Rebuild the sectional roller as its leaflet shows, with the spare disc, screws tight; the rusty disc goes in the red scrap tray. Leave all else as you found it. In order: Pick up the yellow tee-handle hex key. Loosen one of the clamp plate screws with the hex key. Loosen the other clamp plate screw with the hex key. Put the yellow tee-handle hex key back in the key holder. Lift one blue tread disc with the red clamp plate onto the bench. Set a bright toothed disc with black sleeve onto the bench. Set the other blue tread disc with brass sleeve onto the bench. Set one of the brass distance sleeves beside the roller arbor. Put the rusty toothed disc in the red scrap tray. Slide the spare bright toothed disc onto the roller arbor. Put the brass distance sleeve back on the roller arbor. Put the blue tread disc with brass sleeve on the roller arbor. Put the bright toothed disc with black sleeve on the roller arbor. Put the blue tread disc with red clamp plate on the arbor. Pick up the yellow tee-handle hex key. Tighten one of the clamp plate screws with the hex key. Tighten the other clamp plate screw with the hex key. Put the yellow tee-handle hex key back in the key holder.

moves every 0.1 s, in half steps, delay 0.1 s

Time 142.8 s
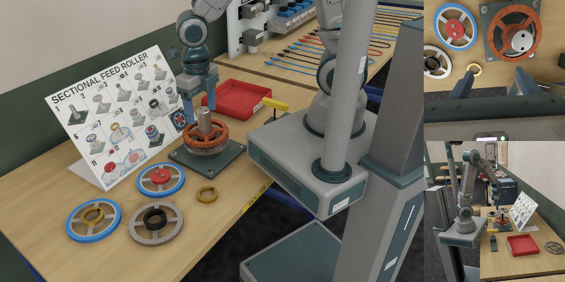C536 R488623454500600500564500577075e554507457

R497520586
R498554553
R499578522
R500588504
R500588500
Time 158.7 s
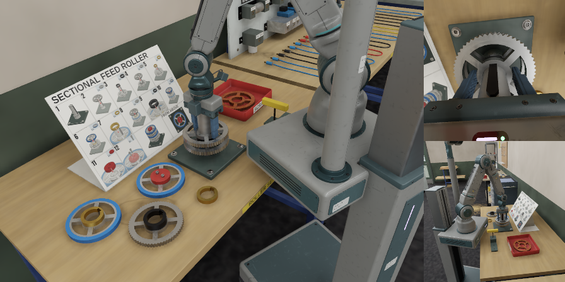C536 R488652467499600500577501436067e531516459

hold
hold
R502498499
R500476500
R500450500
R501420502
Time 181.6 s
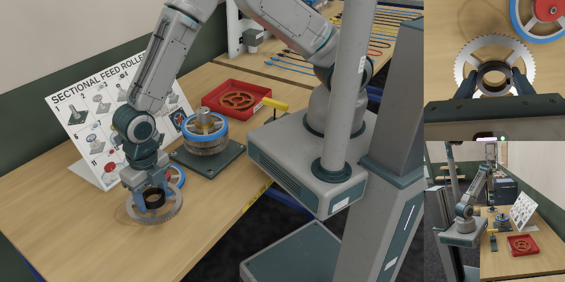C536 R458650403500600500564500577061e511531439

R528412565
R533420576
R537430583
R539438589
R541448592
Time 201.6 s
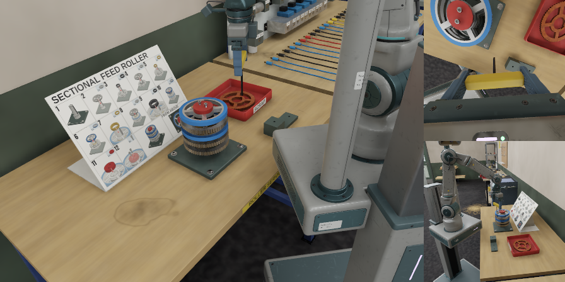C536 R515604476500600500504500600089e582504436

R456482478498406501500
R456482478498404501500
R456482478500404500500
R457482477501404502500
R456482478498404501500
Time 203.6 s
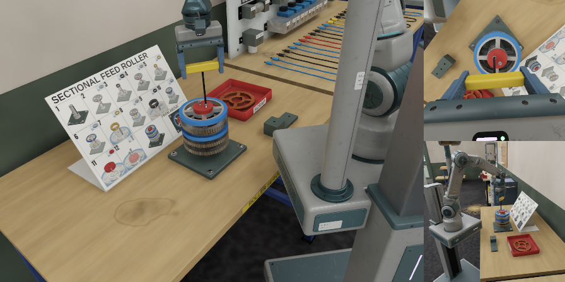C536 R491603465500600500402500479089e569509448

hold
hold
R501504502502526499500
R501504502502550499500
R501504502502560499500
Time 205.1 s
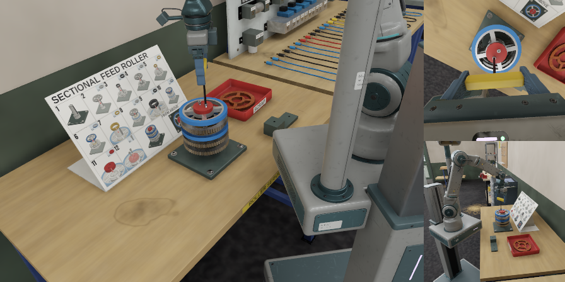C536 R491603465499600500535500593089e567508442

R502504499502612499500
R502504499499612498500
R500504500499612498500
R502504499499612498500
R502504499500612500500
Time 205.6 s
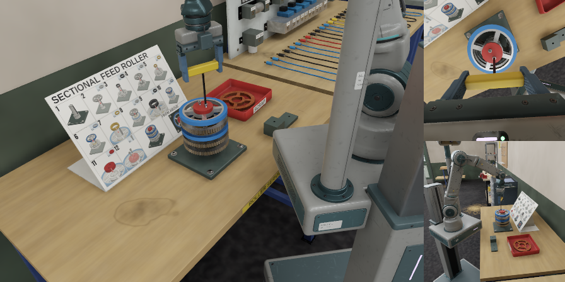C536 R491603465500600500596500527089e567508440

R502504499500612500500
R500504500500612500500
R500504500501612497500
R500504500502612499500
R500504500500612500500
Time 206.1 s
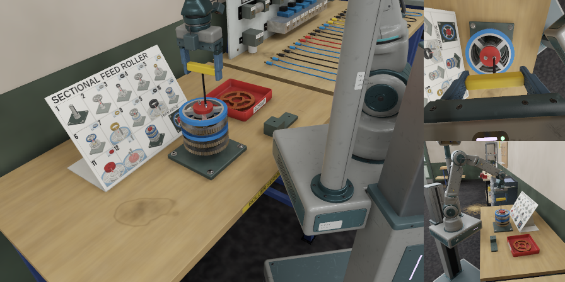C536 R491603465500600500572500430089e566508438

R500504500500604500500
R500504500500566500500
hold
hold
R500504500500502500500
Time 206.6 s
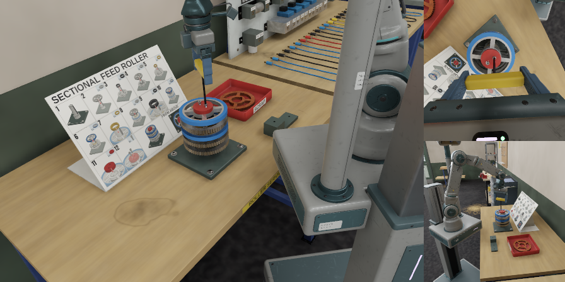C536 R491603465500600500530500405089e566508437

hold
hold
R500492500
R500480500500492500500
R500482500500454500500
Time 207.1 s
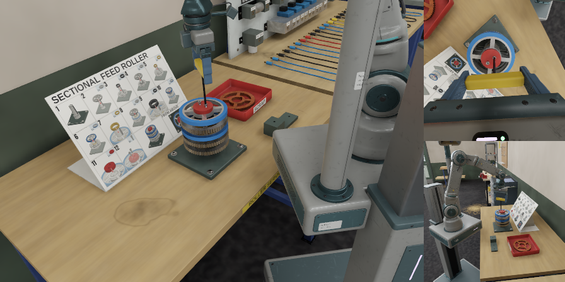C536 R491602465500600500531500405089e566508437

R500492500500412500500
R500500500500394500500
R500500500498390501500
R502498499498390501500
R501500502500390500500
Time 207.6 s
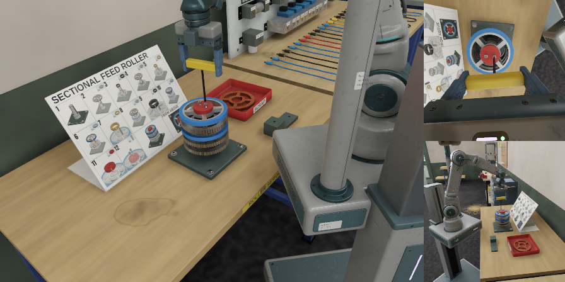C536 R491601465500600500595500469089e567508438

R501500502500390500500
R500500500500390500500
R500500500498390501500
R500500500498390501500
R500500500500390500500e500500500
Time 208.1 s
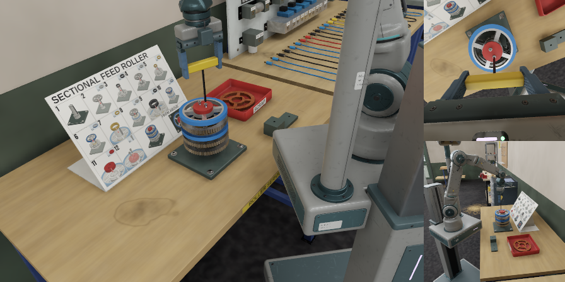C536 R491601465500600500575500566089e568508441

R502500499500390500500
R502498499500390500500
R501498502500390500500
R500500500500388500500
R500500500500388500500
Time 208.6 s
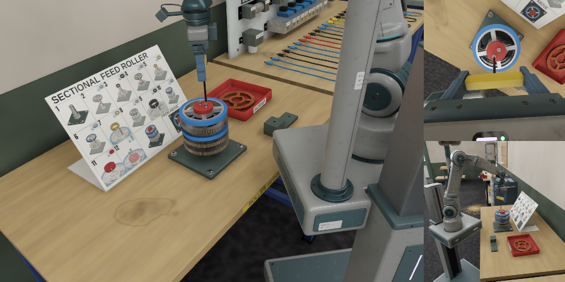C536 R491601465500600500480500598089e568508442

R500500500498390501500
R500500500498390501500
R500500500500390500500
R500500500500390500500
R500500500498390501500
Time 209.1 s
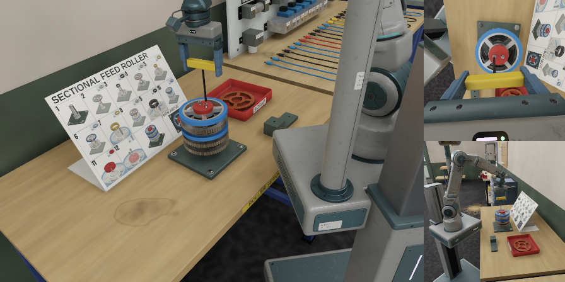C536 R491601465500600500405500532089e569508445

R500500500498390501500
R500500500501390502500
R500502500501392502500
R500504500498404501500
R500504500498424501500
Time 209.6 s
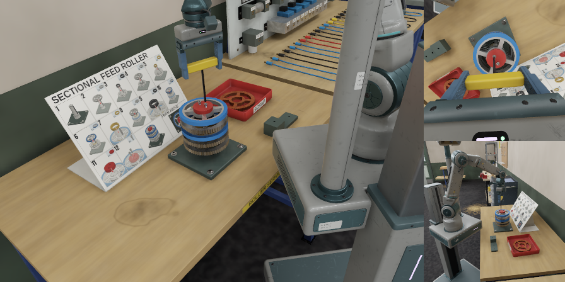C536 R491601465500600500421500438089e570509448

R500502500500458500500
R502500499500486500500
hold
R500500500500500500500
hold
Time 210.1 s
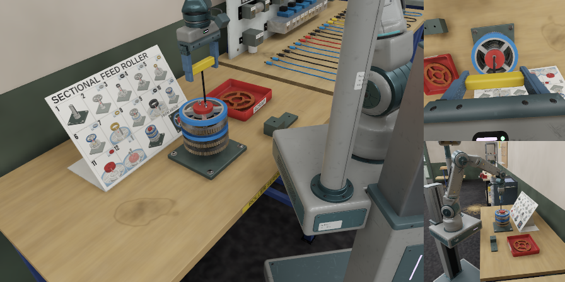C536 R491602465500600500435500424089e570509449

R502502499
R502504499
R502510499
R502514499500504500500
R500510500500526500500
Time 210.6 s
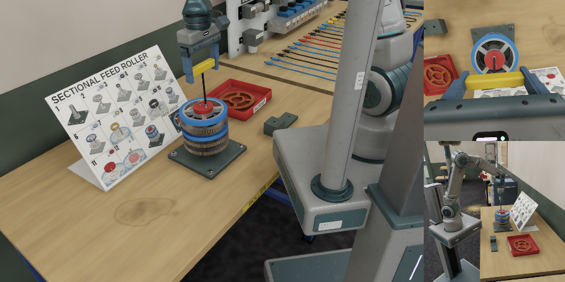C536 R491604465500600500434500425089e570509449

R500504500500556500500
R501504502499584498500
R501504502499602498500
R503504501502610499500
R502504499502612499500
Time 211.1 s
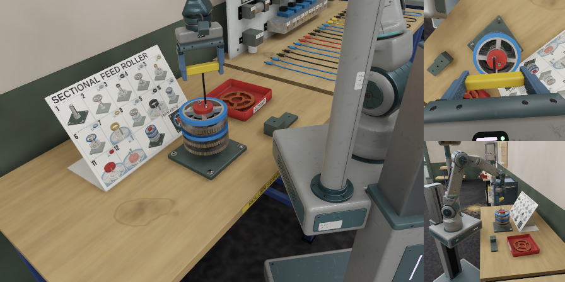C536 R491604465499600500400499503089e569509447

R501504502501612497500
R501504502499612498500
R503504501499612498500
R503504501501612497500
R503504501501612497500
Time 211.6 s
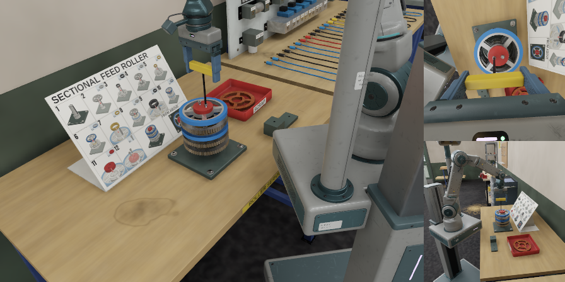C536 R491604465499600500444499583089e568508444

R503504501499612498500
R503504501499612498500
R502504499499612498500
R502504499501612497500
R502504499499612498500
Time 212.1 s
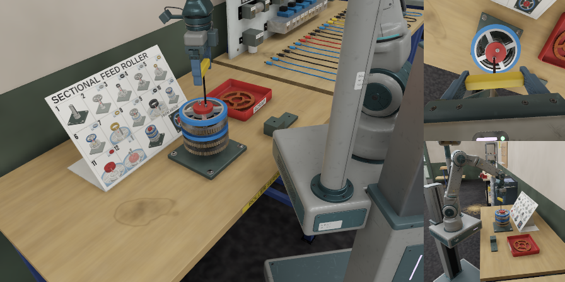C536 R491604465499600501543500590089e567508441

R502504499499612498500
R502504499499612498500
R502504499499612498500
R502504499499612498500
R502504499499612498500
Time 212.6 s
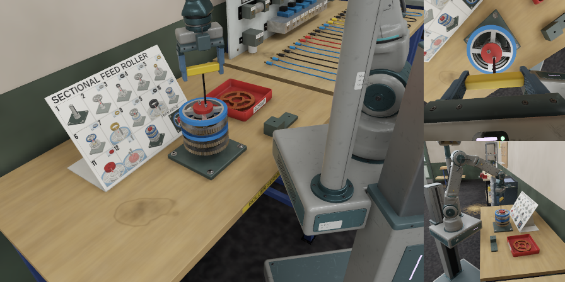C536 R491604465500600500600500509089e567508439

R502504499499612498500
R502504499500612500500
R502504499500612500500e493500485
R502504499499612498500
R499504498499604498500
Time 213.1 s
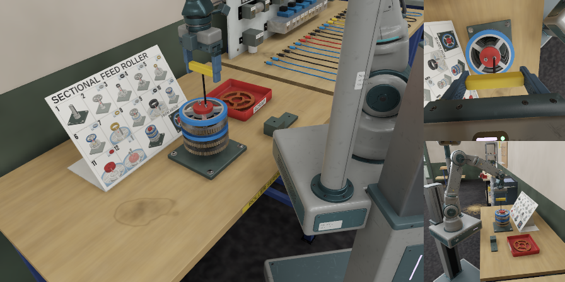C536 R491604465500600500558500418089e566508436

R500504500499566498500
R502504499500524500500
hold
hold
R500492500
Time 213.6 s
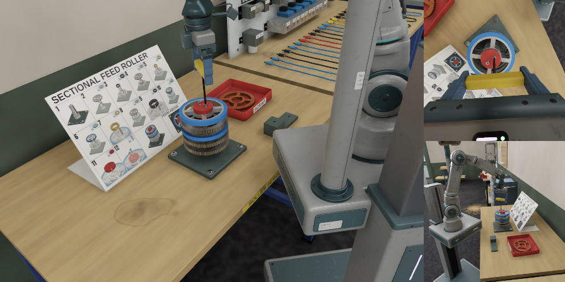C536 R491604465499600500532500405089e566508436

R500482500499492498500
R500482500499454498500
R502492499500414500500
R500500500500394500500
R500500500498390501500
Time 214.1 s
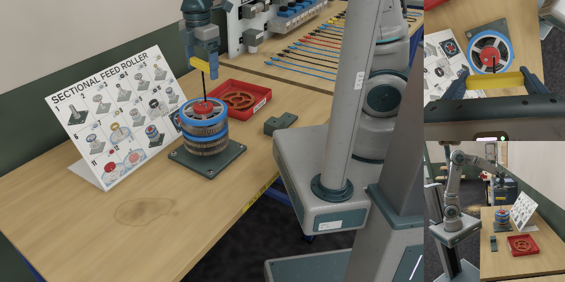C536 R491601465500600500576500435089e567508436

R500500500498390501500
R501500502500390500500
R503500501500390500500
R500500500500390500500
R500498500498390501500
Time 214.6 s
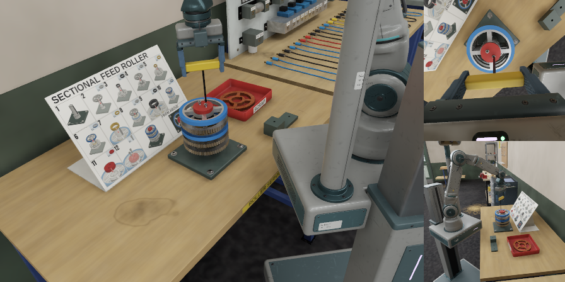C536 R491601465500600500591500542089e567508439

R500500500498390501500
R501500502500390500500
R501500502500390500500
R500500500500390500500
R500500500500388500500
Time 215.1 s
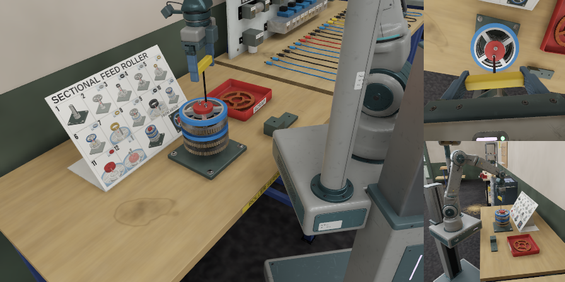C536 R491601465500600500520500598089e568508441

R500498500500388500500
R500498500498390501500
R500500500498390501500
R500500500500390500500e501500502
R500500500500390500500
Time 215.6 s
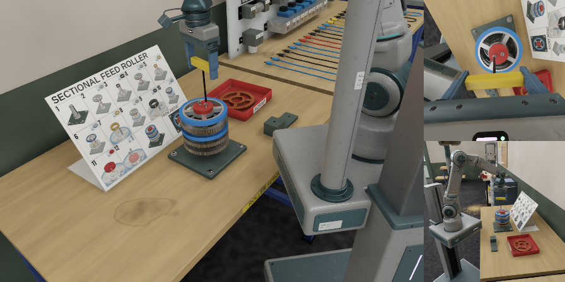C536 R491601465500600500425500566089e568508443

R501500497498390501500
R500500500498390501500
R500500500501388502500
R500500500501388502500
R502502499498392501500
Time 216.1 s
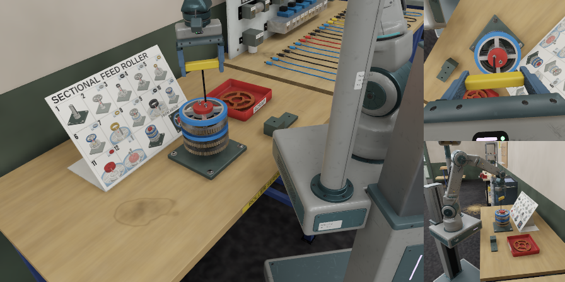C536 R491601465500600500409500459089e569508445

R500504500498406501500
R500504500500426500500
R502502499500458500500
R502500499500484500500
hold
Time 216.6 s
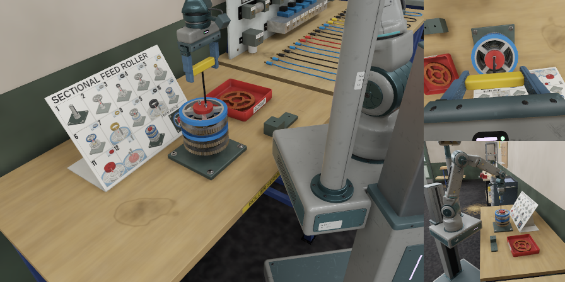C536 R491602465500600500437500422089e570509447

hold
R498502501
R498504501
R500510500
R500514500500506500500
R500510500500534500500
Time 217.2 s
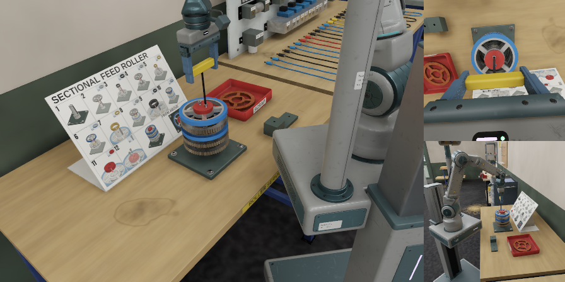C536 R491604465500600500436500423089e569509448

R500504500500564500500
R500504500500590500500
R500504500500604500500
R500504500502610499500
R501504502502612499500
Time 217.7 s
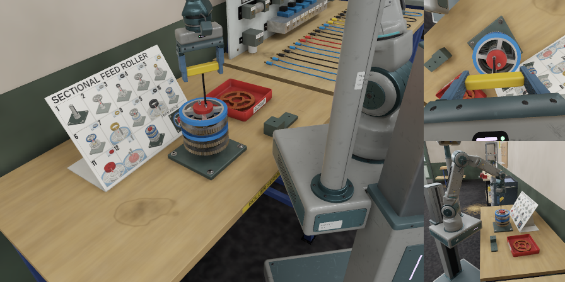C536 R491604465500600500401500485089e568509445

R501504502500612500500
R501504502500612500500
R501504502501612497500
R500504500501612497500
R503504501500612500500
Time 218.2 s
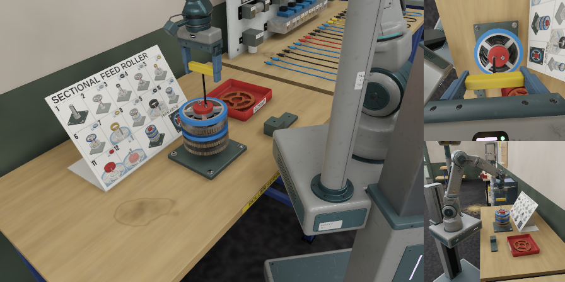C536 R490604465500600500446500584089e567508443

R503504501500612500500
R502504499499612498500
R500504500501612497500
R502504499501612497500
R502504499499612498500
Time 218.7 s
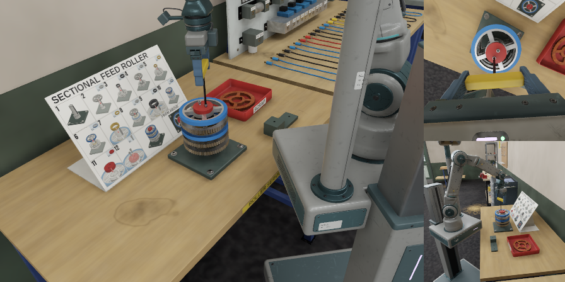C536 R491604465500600501536500593089e567508440

R502504499500612500500
R502504499500612500500
R502504499499612498500
R500504500499612498500
R502504499499612498500e493500485
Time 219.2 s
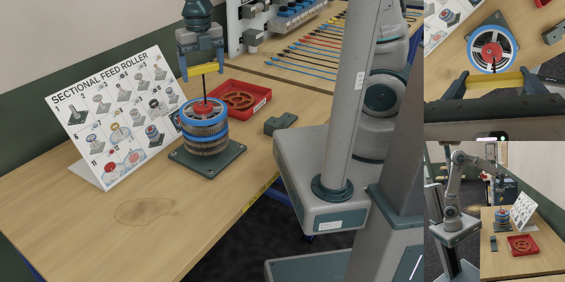C536 R491604465500600500599500516089e566508439

R502504499500612500500
R501504497502612499500
R500504500499612498500
R500504500499612498500
R500504500500604500500
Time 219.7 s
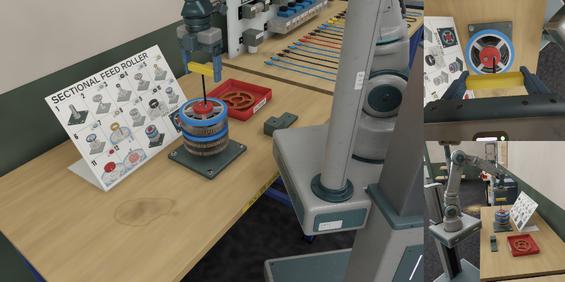C536 R491604465500600500564500423089e565508436

R502504499502566499500
R500504500500524500500
R500504500
hold
R500502500
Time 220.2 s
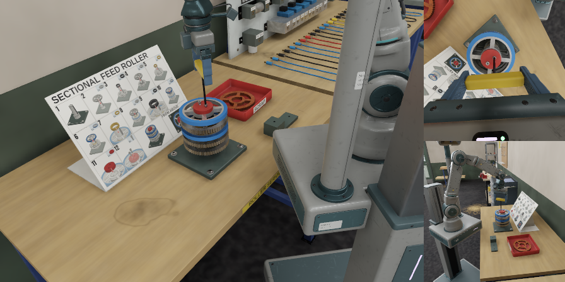C536 R491604465500600500529500404089e565508435

R500492500
R500482500500494500500
R502482499500454500500
R502492499500412500500
R500500500500394500500
R500500500498390501500
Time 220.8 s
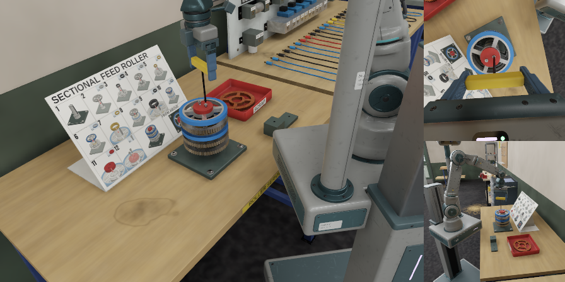C536 R491601465500600500574500433089e566508436

R500500500498390501500
R501500502500390500500
R500500500500390500500
R500500500500390500500
R501500502498390501500
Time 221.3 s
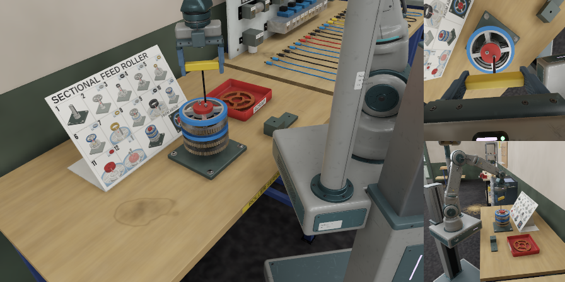C536 R491601465500600500598500520089e567508438

R500500500498390501500
R500500500500390500500
R502500499500390500500
R500498500500390500500
R501498502500388500500
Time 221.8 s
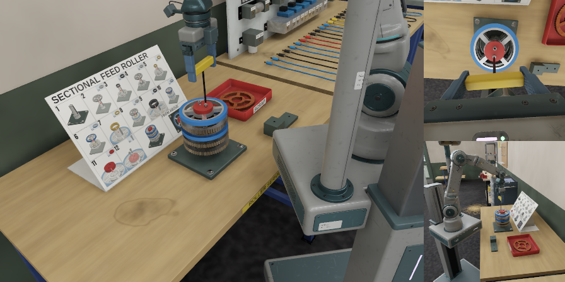C536 R491601465500600500532500595089e568508440

R500500500500388500500
R500500500500390500500e501500502
R500500500500390500500
R500500500498390501500
R501500502498390501500
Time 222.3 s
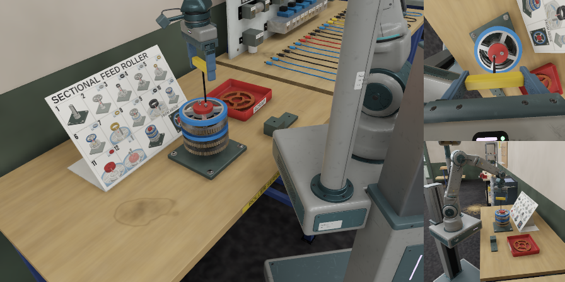C536 R491601465500600500434500575089e568508442

R500500500500390500500
R499500498500390500500
R500500500498390501500
R501500502498390501500
R502502499499392503500
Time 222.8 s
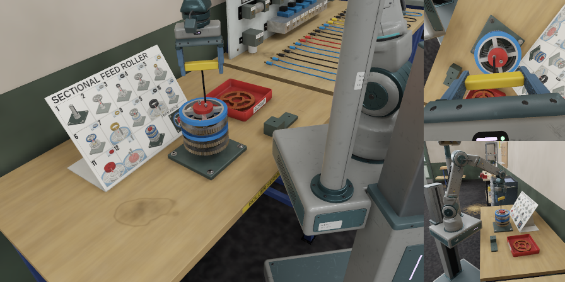C536 R491602465500600500402500481089e569508445

R502504499501404502500
R500504500500424500500
R500502500500456500500
hold
hold
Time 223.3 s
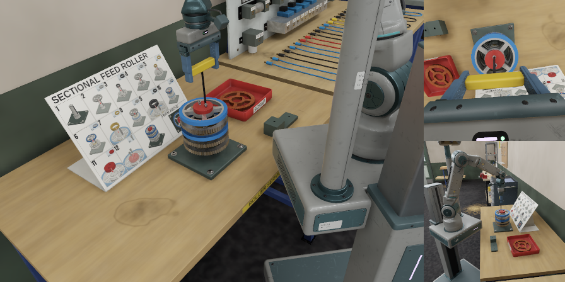C536 R491602465500600500435500424089e569508447

hold
R500502500
R500504500
R502508499e495500496
R502512499500504500500e492502495
